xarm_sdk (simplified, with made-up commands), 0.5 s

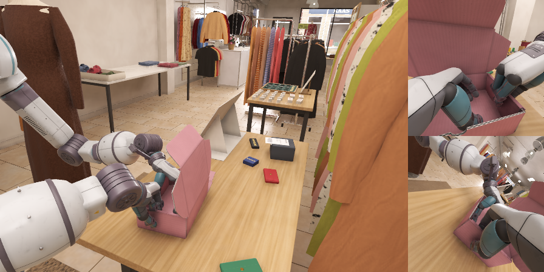R 748 -125 45, 23 9 -97, 15 98 13, 0, tips 22 45 152, 25 69 153, 9 57 76. L 780 -57 35, -2 -61 -79, -95 26 -17, 46, tips 16 -22 153, 29 -89 155, 5 -88 155. Base. Camera 885 -743 581, 0 92 -38, 100 1 4
right.set_servo_cartesian([747.8, -125.2, 45.4, 172.6, 12.4, 169.8])
right.set_gripper_position(0)
right.move_thumb(22.1, 44.8, 152.1)
right.move_index(25.1, 68.7, 153.0)
right.move_middle(9.1, 56.9, 75.6)
left.set_servo_cartesian([780.2, -56.5, 35.2, -168.1, -35.8, -112.1])
left.set_gripper_position(328)
left.move_thumb(15.8, -22.0, 153.3)
left.move_index(29.4, -88.6, 154.7)
left.move_middle(5.4, -88.1, 154.8)
base.move(0.0, 0.0, 0.0)

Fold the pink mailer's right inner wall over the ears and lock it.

right.set_servo_cartesian([747.4, -125.6, 36.8, 172.9, 11.6, 170.1])
right.move_thumb(25.0, 71.7, 142.2)
right.move_index(28.8, 46.8, 144.0)
right.move_middle(9.0, 55.5, 79.7)
left.set_servo_cartesian([787.0, -32.0, 103.7, -171.3, -51.4, -100.1])
left.set_gripper_position(291)
left.move_thumb(21.1, -26.9, 153.2)
left.move_index(29.4, -88.9, 154.8)
left.move_middle(5.3, -88.1, 154.9)
base.move(0.2, -0.1, 0.0)
